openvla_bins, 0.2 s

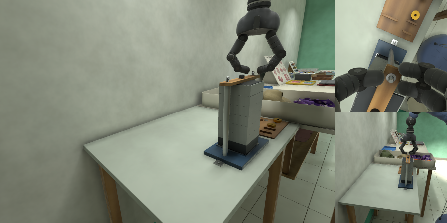R 270 -122 533, 6 96 29, 88 8 -47, 19, tips 0 -22 159, 15 20 160, -15 20 160. Camera 286, -6 -95 -29

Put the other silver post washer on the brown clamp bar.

127 118 126 128 128 128 59 128 122 128 128 134 128 128 133 128
